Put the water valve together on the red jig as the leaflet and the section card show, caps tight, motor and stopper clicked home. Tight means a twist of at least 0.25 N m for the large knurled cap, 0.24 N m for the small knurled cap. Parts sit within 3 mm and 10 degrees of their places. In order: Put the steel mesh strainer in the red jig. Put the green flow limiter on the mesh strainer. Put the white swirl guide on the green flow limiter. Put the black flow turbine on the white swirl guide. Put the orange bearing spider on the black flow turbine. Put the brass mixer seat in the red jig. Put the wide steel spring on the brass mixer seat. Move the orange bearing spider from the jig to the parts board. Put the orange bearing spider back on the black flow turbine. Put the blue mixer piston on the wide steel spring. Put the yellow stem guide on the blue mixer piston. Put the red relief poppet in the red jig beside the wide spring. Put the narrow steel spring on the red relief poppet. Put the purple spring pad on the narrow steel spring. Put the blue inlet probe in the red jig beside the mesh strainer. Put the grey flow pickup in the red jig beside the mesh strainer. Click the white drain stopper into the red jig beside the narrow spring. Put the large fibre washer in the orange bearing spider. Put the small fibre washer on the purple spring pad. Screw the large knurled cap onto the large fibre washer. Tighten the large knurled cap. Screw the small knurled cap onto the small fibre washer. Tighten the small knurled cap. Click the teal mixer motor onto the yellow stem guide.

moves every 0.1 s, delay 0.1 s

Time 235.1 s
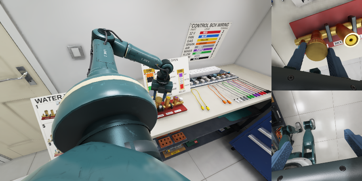C538 R589547186499600499533500406110e552498120 L536608361499600500597501476043e467525358 E571538

L501500500500529499500
L501500499500534499500
L501500499500532499500e500499500
L501500499500520499500
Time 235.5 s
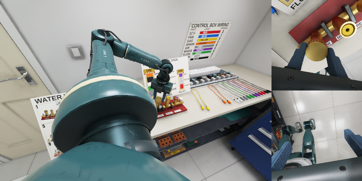C538 R589547186499600499533500406110e552498120 L536608361500600500582500442043e466525358 E571538

L501500499500509500500
hold
hold
L501500499499501500510
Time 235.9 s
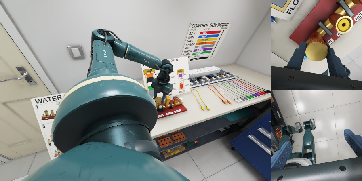C538 R589548186499600499533500406110e552498120 L536608361500600500574501433043e466525358 E571538

L501500499499501500509
L500500500
hold
L499499500
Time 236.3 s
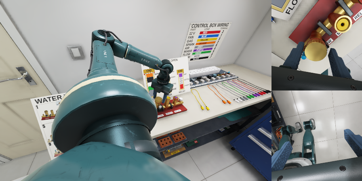C538 R589548186499600499533500406110e552498120 L536608361500600500574500432052e466526358 E571538

L499491500
L497483501
L485482509
L471485517500499500500
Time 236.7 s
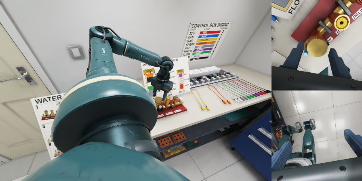C538 R589548186499600499533500406110e552498120 L535603362500600500573500432052e465523357 E571538

L461485522500498500500
L456484522500494500493
L454484522500483500500
L453484521500471500500
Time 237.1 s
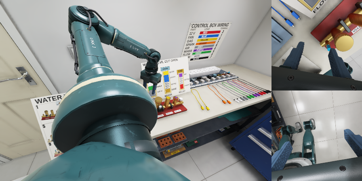C538 R589548186499600499533500406110e552498120 L518597371500600500578500437048e456509348 E571538

L453486521500465501500
L452487519500464501500
L451489518500465501500
L450491517500465500500
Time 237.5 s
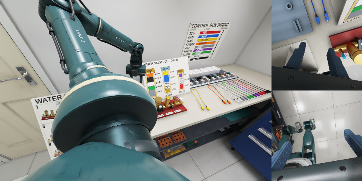C538 R589548186499600499533500406110e552498120 L498590379500600500598500483045e448500337 E571538

L449494516499465500500
L449496515499465501500
L449499513500465501500e497493488
L449502512500465501500
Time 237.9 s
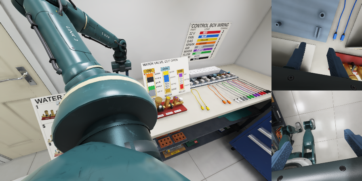C538 R589548186499600499533500406110e552498120 L476588386500600500594500534045e443496329 E571538

L448506511500465501500
L448509510500465500500
L448513508500465500500
L449516506500465500500
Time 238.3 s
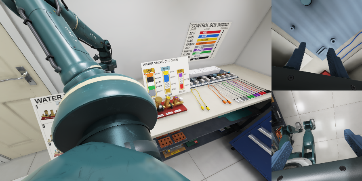C538 R589547186499600500533500406110e552498120 L453590390501600500565500576045e441496326 E571538

L450520505499465501500
L452522504499465501500
L453525503500465501500
L454528502500465501500
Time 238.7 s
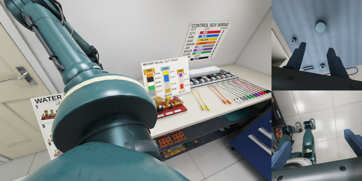C538 R589547186499600500533500406110e552498120 L432599392500600500518500598045e438501329 E571538

L456530501500465500500
L458532500500466500500
L460533500500471501500
L464533499499478501500
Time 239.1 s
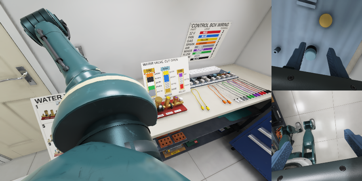C538 R589547186499600500533500406110e552498120 L413612392501600500468500595045e435511334 E571538

L473529499500487501500
L482522499
L491512499
L497504500500501500500
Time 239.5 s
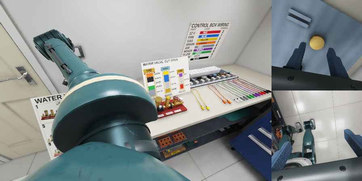C538 R589547186499600500533500406110e552498120 L403623391500600500453500588045e432524337 E571538

hold
L500500500
hold
L500506499
L501512499
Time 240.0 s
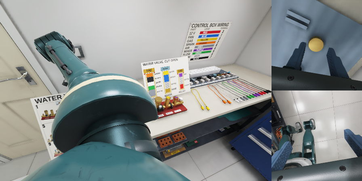C538 R589547186499600499533500406110e552498120 L402623391500600500454500589045e432525337 E571538

L501513500
L501510500
L500509500
L500508500
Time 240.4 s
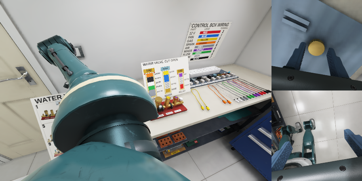C538 R589547186499600499533500406110e552498120 L403628391500600500454500589045e432528338 E571538

L500506500
L500504500
hold
hold
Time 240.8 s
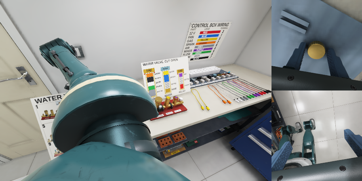C538 R589547186499600499533500406110e552498120 L403630391500600500454500589045e432530339 E571538

L500500500500500500480
hold
hold
hold
